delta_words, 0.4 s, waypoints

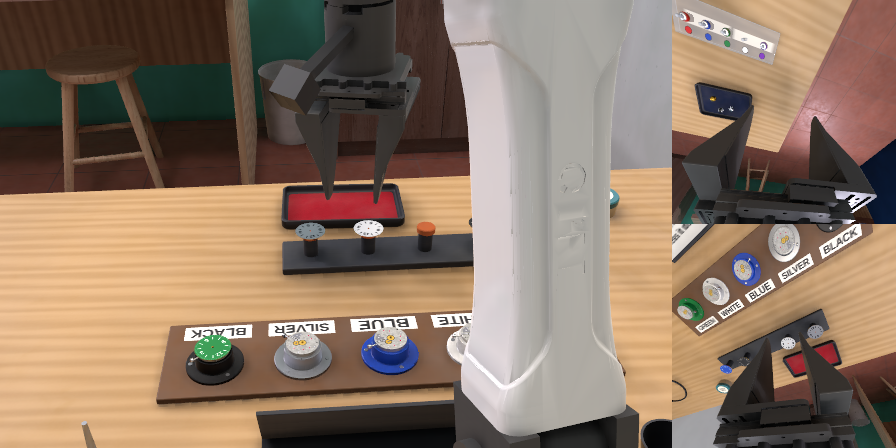R 12 286 498, 3 100 -5, -97 4 23, 38. L -532 281 446, 0 100 3, -98 0 -19, 75. Camera 1194, 0 54 84, 100 1 0

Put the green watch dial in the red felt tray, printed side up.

R left 48 down 16 near 47 tipaway 2 cw 26
